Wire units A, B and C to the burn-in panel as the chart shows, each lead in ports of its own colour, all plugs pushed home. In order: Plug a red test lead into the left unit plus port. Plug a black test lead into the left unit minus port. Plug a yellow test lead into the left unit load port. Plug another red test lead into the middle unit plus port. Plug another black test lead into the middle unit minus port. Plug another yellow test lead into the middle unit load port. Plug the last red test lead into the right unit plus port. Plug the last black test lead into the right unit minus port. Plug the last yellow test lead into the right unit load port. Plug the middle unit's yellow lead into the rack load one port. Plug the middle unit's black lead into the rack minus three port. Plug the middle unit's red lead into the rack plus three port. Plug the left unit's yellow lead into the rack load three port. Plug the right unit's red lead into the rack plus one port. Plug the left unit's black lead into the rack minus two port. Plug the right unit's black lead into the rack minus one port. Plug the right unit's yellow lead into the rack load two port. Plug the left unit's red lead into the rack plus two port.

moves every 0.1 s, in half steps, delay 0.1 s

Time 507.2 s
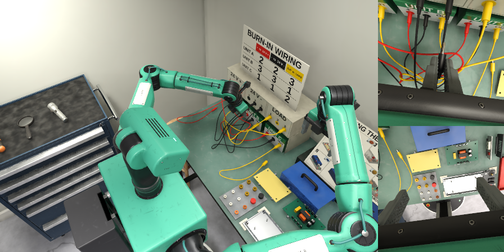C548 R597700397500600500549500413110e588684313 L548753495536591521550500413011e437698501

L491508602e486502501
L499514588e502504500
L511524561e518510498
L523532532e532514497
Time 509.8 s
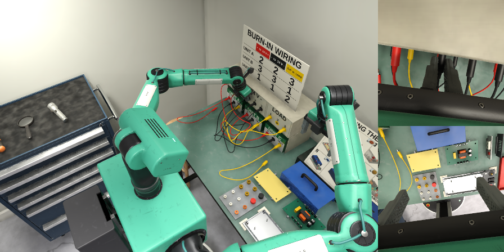C548 R597700397500600500549500413110e588684313 L558760523534592520550500414011e448702500

L504498501
L502498498503500495515
L500498498502500498511
L500498498
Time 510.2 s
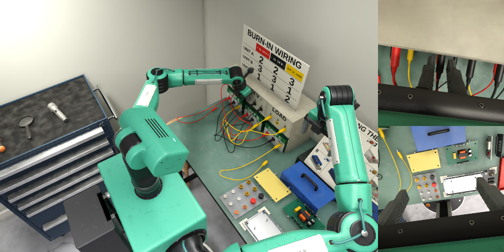C548 R597701397500600500549500413110e588684313 L559760523535591521550500413021e448702500

hold
L495490495
L485470489
L480452474e482476504
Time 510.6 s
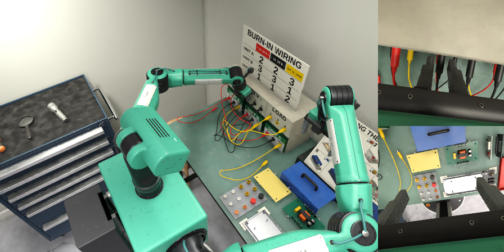C548 R597700397500600500549500413110e588684313 L558758523535591521550500413022e446701500

L489458439499500504500
L504478405496500509500
L514494386492500512500
L519498381493500514500
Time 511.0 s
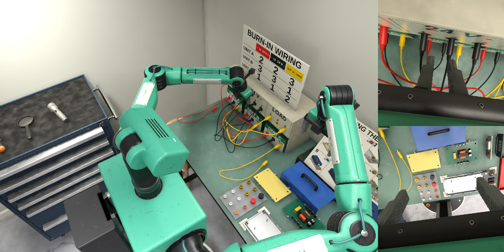C548 R597700397500600500549500413110e588684313 L558753506531593518550500414022e448698500

L517500382493500514500e561494487
L517500382493500514500e564492484
L515500382493500514500e568496481
L517500380493500514500e571500479
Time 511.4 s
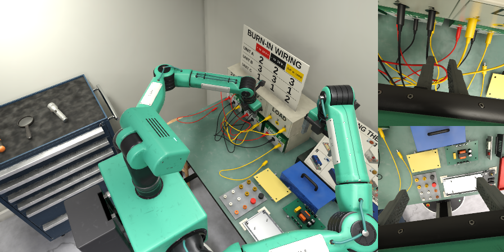C548 R597700397500600500549500413110e588683313 L562753482521597513550501414022e460696497

L519500381492500512500e572500474
L517500382490500512500e575500469
L517500382490500512500e576502465
L516498384492500512500e576502461
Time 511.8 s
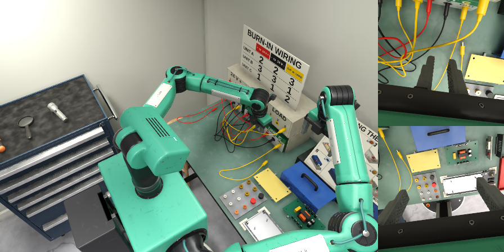C548 R597700397500600500549500413110e589683313 L566754457513599508551500414022e475696491

L514498403494500511500e568504463
L511498426496500509500e551504471
L503500458e528502480
hold
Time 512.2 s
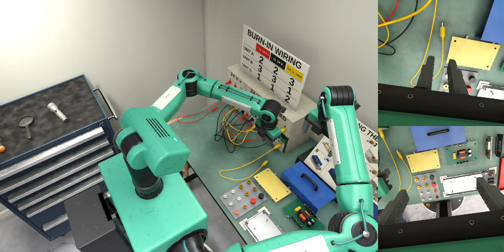C548 R597701397500600500549500413110e588684313 L569754441506600505551501414022e485696485

hold
hold
hold
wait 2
L498498500
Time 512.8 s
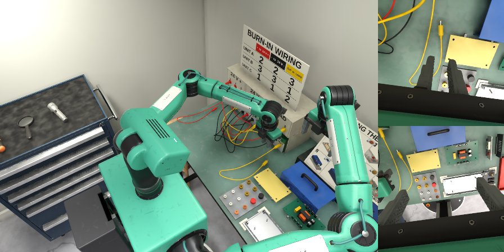C548 R597700397500600500549500413110e588684313 L569754441506600504551501414022e485696485

hold
hold
hold
L515520511505496493500
L529544522510492488500
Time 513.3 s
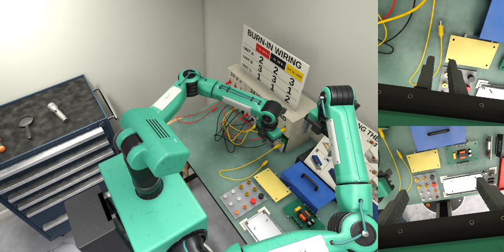C548 R597700397500600500549500413110e588684313 L569754442507600505551501414022e485696485

L527576521511488483500
L515596511512486481500
L503610503514486479500e499554496
L500610498516486478500e504552491
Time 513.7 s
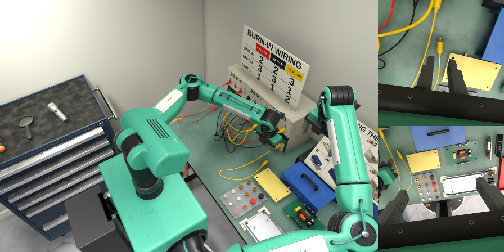C548 R597701397500600500549500413110e588684313 L574771446518597514559501419022e485706484

L497610497516486478500e507558486
L497606497514486481500e507562484
L498588498509490486500e507552484
L498562498
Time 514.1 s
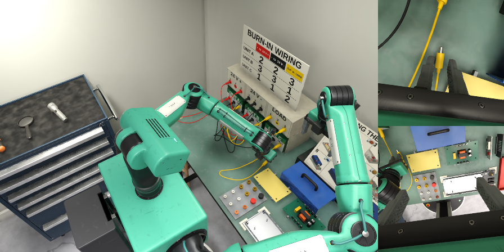C548 R597701397500600500549500413110e588684313 L574794446529592526567501425022e486717482

L498530498502498498500
L498510498
hold
L500502498500500500487
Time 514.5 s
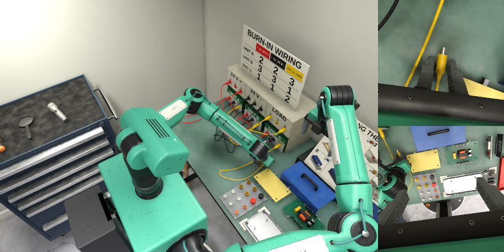C548 R597700397500600500549500413110e588684313 L574800446530591528568500426021e486719481

hold
hold
hold
L498502498500502500494
hold
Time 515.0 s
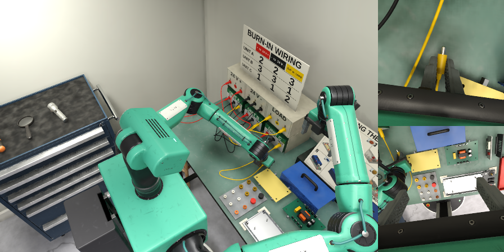C548 R597700397500600500549500413110e588684313 L574800446531591528568500426013e486719481

L498502498500500500500
hold
hold
L497474497500504500500
L495442495500508500500
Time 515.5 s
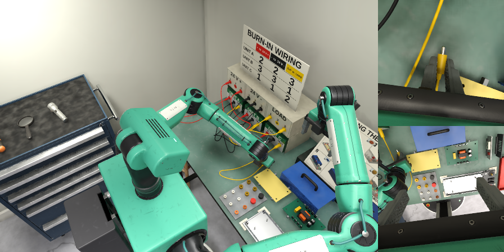C548 R597701397500600500549500413110e588684313 L574799446531591528567500426013e486719481

L495410495500510500500e493450516
L492396493500512502500e493442516
L492388491500514500500e489438517
L492388491500514500500
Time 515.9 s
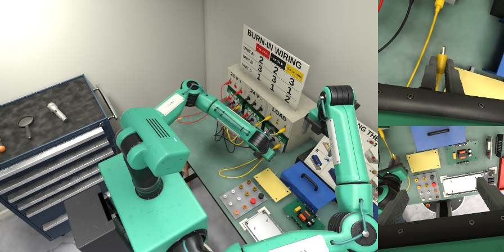C548 R597700397500600500549500413110e588684313 L573778444533591525560500420013e483707486

L493394497500514500500
L495402505500514502500
L497420525500512502500
L501440545500508500500
